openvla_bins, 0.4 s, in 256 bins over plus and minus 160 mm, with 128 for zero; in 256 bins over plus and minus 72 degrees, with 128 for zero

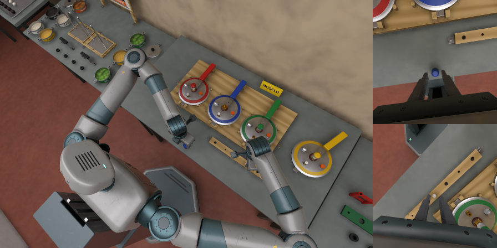R 296 182 1021, 12 37 92, 2 -93 37, 29. L -7 100 1104, 12 37 92, 77 55 -32, 44. Base. Camera 1961, -12 -37 -92

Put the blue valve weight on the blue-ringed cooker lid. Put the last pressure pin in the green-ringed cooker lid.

132 137 148 128 128 128 57 132 137 148 128 128 128 87 128 128 128
